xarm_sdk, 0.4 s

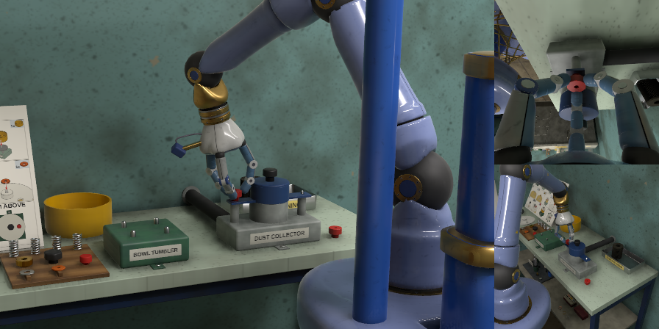R 433 186 112, 1 -26 -97, 85 -51 15, 22, tips 0 -18 144, 16 11 145, -17 10 147. Base. Camera -1069 747 521, 91 -36 -22, -36 -93 1
arm.set_servo_cartesian([432.7, 186.1, 112.2, 171.4, 12.4, 57.4])
arm.set_gripper_position(133)
arm.move_thumb(0.0, -18.4, 144.4)
arm.move_index(15.7, 10.7, 145.4)
arm.move_middle(-17.1, 10.2, 146.5)
base.move(0.0, 0.0, 0.0)

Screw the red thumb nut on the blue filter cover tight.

arm.set_servo_cartesian([432.4, 186.1, 110.9, 165.1, -0.1, 2.3])
arm.set_gripper_position(43)
arm.move_thumb(0.0, -13.1, 142.5)
arm.move_index(9.3, 6.2, 142.4)
arm.move_middle(-8.3, 0.8, 140.5)
base.move(0.1, 0.1, 0.0)
